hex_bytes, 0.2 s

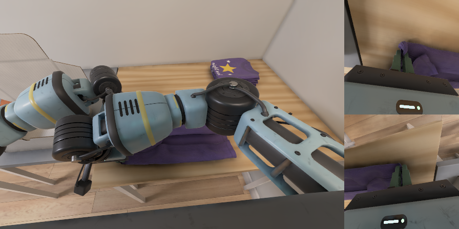R -171 439 158, 6 99 16, -99 7 -8, 6. L -163 438 278, 7 100 -6, 99 -7 10, 7. Base. Head -5 52. Camera 460, 0 79 62, 100 0 0

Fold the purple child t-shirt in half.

7E87EC766800800800EEC8008157717E17FC800EDD800800800800800
